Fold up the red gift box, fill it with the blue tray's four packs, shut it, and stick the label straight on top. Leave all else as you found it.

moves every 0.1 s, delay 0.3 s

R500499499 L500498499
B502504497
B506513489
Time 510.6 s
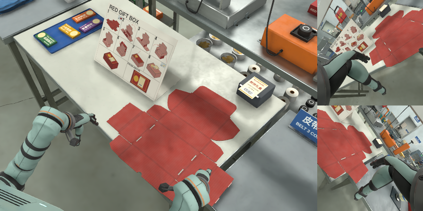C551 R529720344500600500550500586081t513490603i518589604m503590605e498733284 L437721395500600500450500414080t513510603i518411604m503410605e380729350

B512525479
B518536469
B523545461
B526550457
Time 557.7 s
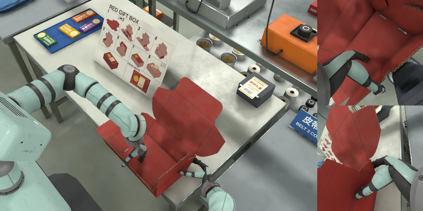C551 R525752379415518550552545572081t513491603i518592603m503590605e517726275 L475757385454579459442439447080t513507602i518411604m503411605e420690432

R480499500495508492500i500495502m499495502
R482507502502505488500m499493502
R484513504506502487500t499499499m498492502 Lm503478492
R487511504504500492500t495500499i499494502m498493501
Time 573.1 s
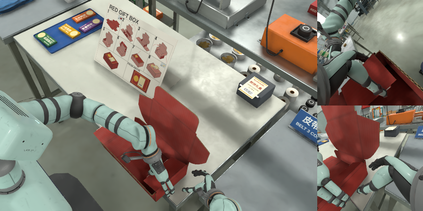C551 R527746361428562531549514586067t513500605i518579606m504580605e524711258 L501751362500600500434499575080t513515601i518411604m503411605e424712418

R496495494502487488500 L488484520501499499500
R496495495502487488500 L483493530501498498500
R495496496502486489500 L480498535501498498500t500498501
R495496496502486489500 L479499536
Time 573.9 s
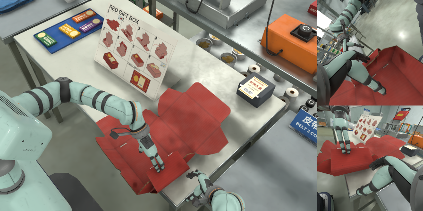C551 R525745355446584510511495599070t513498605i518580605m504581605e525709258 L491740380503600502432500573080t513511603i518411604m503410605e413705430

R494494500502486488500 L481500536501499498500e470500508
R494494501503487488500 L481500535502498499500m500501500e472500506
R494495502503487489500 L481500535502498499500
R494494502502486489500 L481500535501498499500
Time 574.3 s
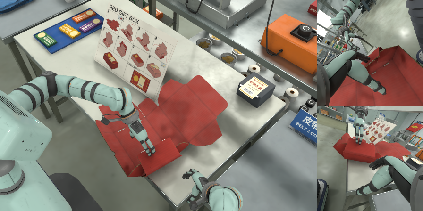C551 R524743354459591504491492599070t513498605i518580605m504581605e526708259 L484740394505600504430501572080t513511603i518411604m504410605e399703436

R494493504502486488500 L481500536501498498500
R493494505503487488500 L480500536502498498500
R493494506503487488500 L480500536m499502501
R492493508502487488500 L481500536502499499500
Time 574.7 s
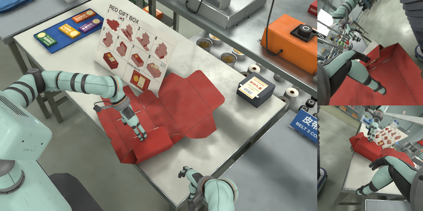C551 R522741355478598501467492594070t513498605i518580605m504581605e528707262 L475740412508600506428502570080t513511603i518411604m504410605e386702439

R485494516502488490500 L482500535502498498500m499500500
R476496524502489492500 L482500535m500499500
R469498530501494495500 L481500535501498499500
R464500534501498498500 L481501535502498498500
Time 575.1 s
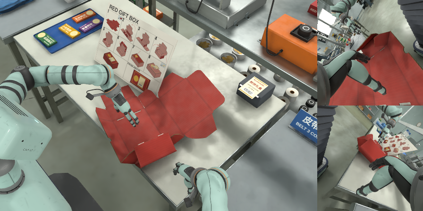C551 R519739359496600502448496585070t513498605i518580605m504581605e529706267 L466741428510599509427502568080t513511603i518411604m503411606e375700440

R462501534e493513540 L482501535502498498500
R465502531 L483500533502499499500
R479500519 L489499519
R493499505 L496499505501499500500
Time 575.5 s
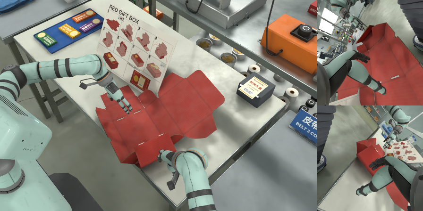C551 R506740373502600503440499580070t513498605i518580605m504581605e530709281 L458741444513599510425503566080t513511603i518411604m503410606e367698439

L500498499
hold
hold
hold
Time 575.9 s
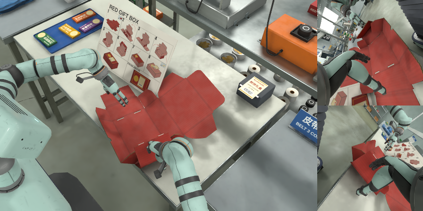C551 R498740380502600503441499580070t513498605i518580605m504581605e527711292 L455742452514598512424503565080t513511603i518411604m503410606e365697439

L500499498
hold
R501499498
L500498498
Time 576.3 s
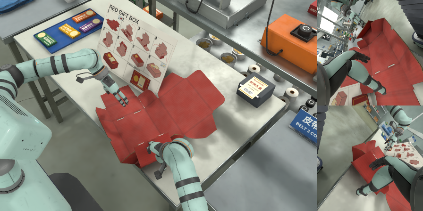C551 R498740380502600503441498580070t513498605i518580605m504581605e527712291 L455742452513598512424502565080t513511603i518411604m503410606e365697439

hold
hold
R505487493499502502500t500494500i500506500m500506500 L506501493499502501500
R512478488498505505500t500491499i500507500m500509500 L511504487498503501500
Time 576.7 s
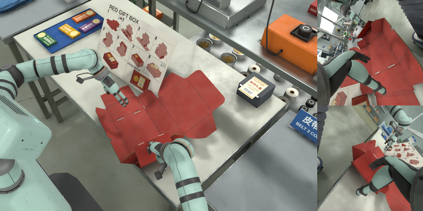C551 R498740380502600503441498580070t513498605i518580605m504581605e527712291 L455742451513598512424502565080t513511603i518411604m503410606e365697439

R517487490497508509500i500507499 L513505484498503502500
R518500494496510513500 L513504484499503502500
R518505495496511514500 L514504485499503502500
R517506496496511513500 L513505485498503502500
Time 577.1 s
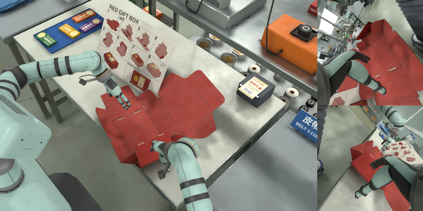C551 R502735377497600501445497583081t513492604i518587605m504587606e529708289 L458743448512599510426503567080t513511603i518411604m503410606e368698439

R517507496496511513500 L512505485498503502500
R517506496496511513500 L512505485498503502500
R518506495496511513500 L513504485498503502500
R518507495495511513500 L513505485498503502500
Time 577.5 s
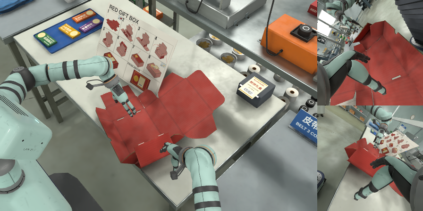C551 R509738375476597497461493592081t513490603i518589604m504589605e530709284 L464746442509599507429502571080t513511603i518411604m503410606e374701439

R517507496495511514500 L512505485499503502500
R517507496496511514500 L512505486499503502500
R517507496496511513500 L511506486499503501500
R517508495496511513500 L509508487499502501500
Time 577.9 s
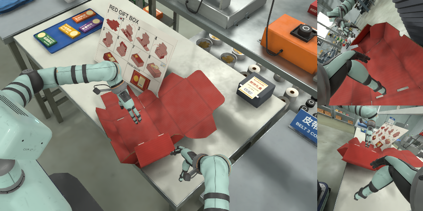C551 R516741373455589496478493597081t513490603i518589604m504589605e529710282 L470749435506600503433502574080t513511603i518411604m503410606e381703439

R517508495496511513500 L507510488499501501500
R517507496495511513500 L505511490
R516507496495511513500 L504512491
R516507495496510513500 L503512492
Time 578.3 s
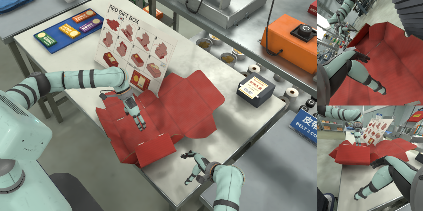C551 R524745372437578500496496600081t513490603i518589604m504589605e528712280 L475753430504600502436501576080t513511603i518411604m503410606e388705437

R516508495496510513500 L503512492
R516508496496511514500 L503511493
R516508496495511514500 L501510496
R516508495495511513500 L500508498
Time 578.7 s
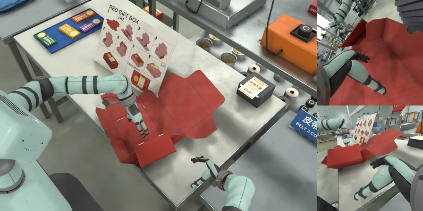C551 R531748370423563507512504599081t513490603i518589604m504589605e527713281 L477759426503600501436501576080t513511603i518411604m503410606e390709435

R516508495496510513500 L499506499
R515507495496509512500 L500505498
R508504497497506508500e497505508 L505503490
Re497504505 L510501481500499500500
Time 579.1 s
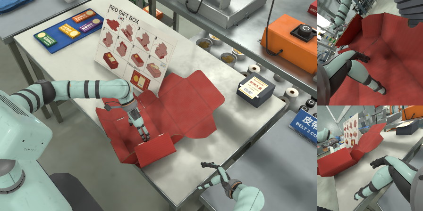C551 R539752369413546517526515595081t513490603i518589604m504589605e526714283 L478764424504600501436501576080t513511603i518411604m503410606e391712434

L512501477
R500498500 L513501477500499501500m501498500
L512501476500498501500t499499500
L511501476501498501500
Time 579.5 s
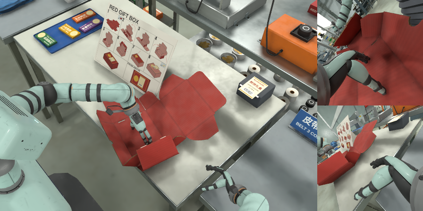C551 R542753368410538521531521593081t513490603i518589604m504589605e525716285 L481764419504600501435502576080t513511603i518411604m503412605e393713432

L509501475501497500500m501497500
L507501474500495500500
L504501473500493501500
L502500473500492501500m500498500
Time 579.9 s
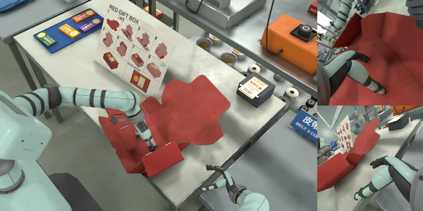C551 R542753368410538521531521593081t513490603i518589604m504589605e525716286 L486764410504600501433502574080t512511603i518411604m503412605e398714430

L500500472500492501500t501499501
L499500472501492500500
L499500473501492500500t502499500
L499500475500492501500m501500500
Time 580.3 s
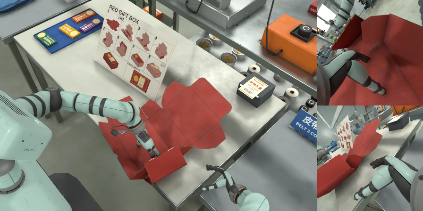C551 R542753368410538521531521593081t513490603i518589604m504589605e525716286 L488765398504600501425502566080t512511603i518411604m503409605e399717429

L499500484
Lt501499501m501501501
L499500498500500500500
hold
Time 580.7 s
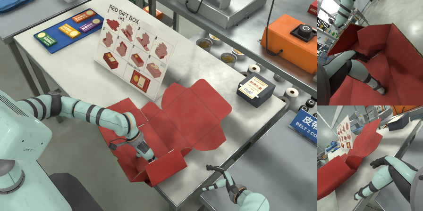C551 R542753368410538521531521593081t513490603i518589604m504589605e525716285 L488765388503600502418502557080t513511603i518411604m503409605e400720426

Lm501502500
Lt500499500
Lm501503500
Lt499499500m500503501
R498498500
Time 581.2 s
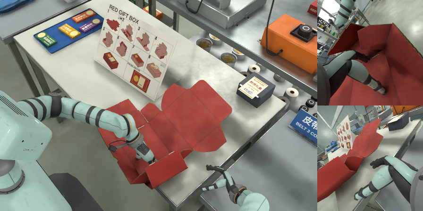C551 R542753368410538521531521593081t513490603i518589604m504589605e525716286 L488765387504600502418502557080t513511603i518411604m504409605e400720425

Lm500504501
Lm500504501
hold
hold
Lt500498501m500504501
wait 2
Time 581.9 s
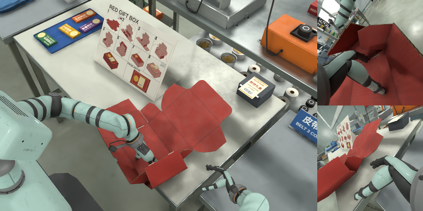C551 R542753368410538521531521593081t513490603i518589604m504589605e525716285 L488764387504600502418502557080t513511603i518411604m504410605e400720425

Lt500498500
Lm499504501
hold
hold
hold
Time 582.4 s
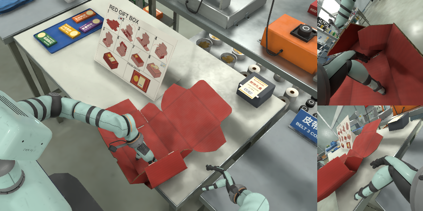C551 R542753368410538521531521593081t513490603i518589604m504589605e525716285 L488764387504600502418502557080t513510603i518411604m504410605e400720425

Lt500499500
Lt500498500
Lm501503500
Lt500498501
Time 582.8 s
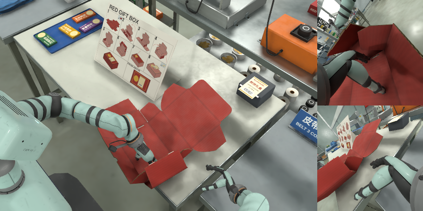C551 R542753368410538521531521593081t513490603i518589604m504589605e525716285 L488764387504600501418502557080t513509603i518411604m503411605e400720425

Lm501502500
Lt501497501
hold
Lt501497500
Lt500498500m500501501
hold
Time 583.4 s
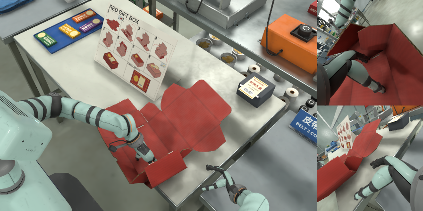C551 R542753368410538521531521593081t513490603i518589604m504589605e525716285 L488764387504600502418502557080t513508603i518411604m503411605e400720425

hold
Lt500498500
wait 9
Lm501501501
Lt501498501
Lm501501500
hold
hold
hold
hold
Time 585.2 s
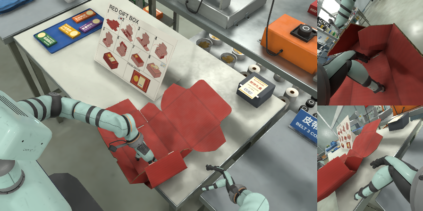C551 R542753368410538521531521593081t513490603i518589604m504589605e525716285 L488764387504600502418502557080t513506603i518411604m504411606e400720425

hold
Lt500499500
hold
hold
hold
hold
Lm500500501
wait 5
Lm500500499
hold
hold
hold
hold
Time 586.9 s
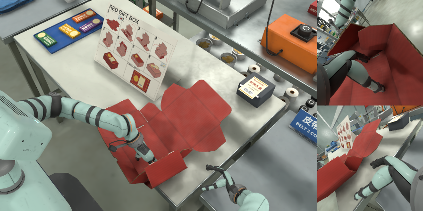C551 R542753368410538521531521593081t513490603i518589604m504589605e525716285 L488764387504600502418502557080t513506603i518411604m503411605e400720425

hold
Lm500500501
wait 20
Lm501499500
Lt501499500
hold
hold
hold
hold
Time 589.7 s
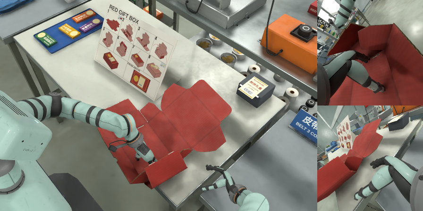C551 R542753368410538521531521593081t513490603i518589604m504589605e525716285 L488764387503600502418502557080t514506603i518411604m504410605e400720425

hold
Lm499500500
hold
hold
hold
hold
Lt500499500
hold
hold
hold
Lm500501500
hold
hold
hold
hold
Lm501501501
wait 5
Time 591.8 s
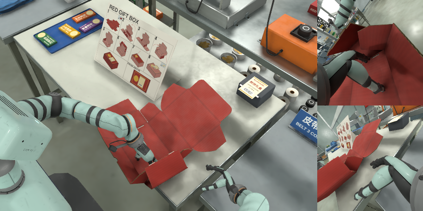C551 R542753368410538521531521593081t513490603i518589604m504589605e525716285 L488764387503600502418502557080t513506603i518411604m504410605e400720425

hold
hold
hold
Lm500502500
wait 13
Lm500502501
hold
hold
hold
hold
hold
hold
hold
hold
Lm499502501
hold
hold
hold
Lm501502500
hold
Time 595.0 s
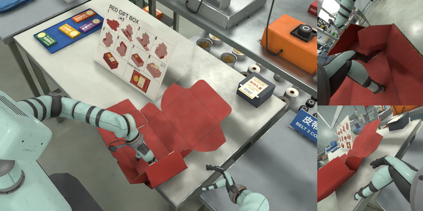C551 R542753368410538521531521593081t513490603i518589604m504589605e525716285 L488764387504600502418502557080t513506603i518411604m503410606e400720425

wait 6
Lm500503501
R494498498502500497500 L497495505
R483497493506498492500 L495483513500499501500
R474496488509496488500 L492476516500495503500t500502501m501500500
R471495485510495488500 L489481511500490506500t500504501m500498499
R472495484510495488500 L489488506500487508500
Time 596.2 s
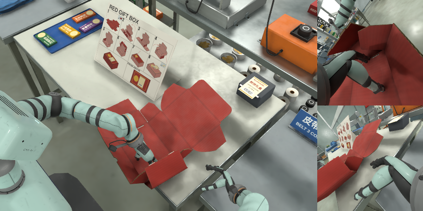C551 R541753368411539522531520593081t513490603i518589604m504589605e525717284 L488764388503600502418502557080t513506603i518411604m503412606e400720426

R473495485510496488500 L490493504500485509500t500502500
R473495485510496488500 L490495503500485509500
R472494484510495488500 L490495502500485509500
R472494484510495488500 L490494502499485510500
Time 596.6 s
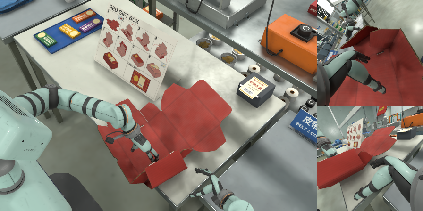C551 R531752363417551522528503596081t513490603i518589604m504589605e521721269 L485757393497600502412497548080t513509604i518411604m504411605e398714431

R473494485510495488500 L489494502499485510500
R473495485510495488500 L489495502500485509500
R472495485510496488500 L490495503500486509500
R472496486510496488500 L490495503500486509500
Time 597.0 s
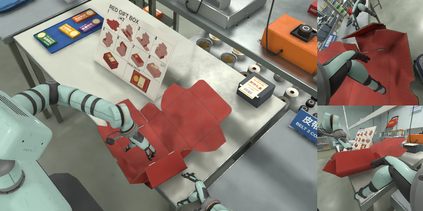C551 R518751356428564527519481596081t513490603i518589604m504589605e514724257 L479755394481598498405482524080t513510603i518411604m503411605e399710433

R472497487510495488500 L490495503500485509500
R473499488509495488500 L489495502499485510500
R473500490509495488500 L489495502499485510500
R473501492509495488500 L489495503500485509500e504492502
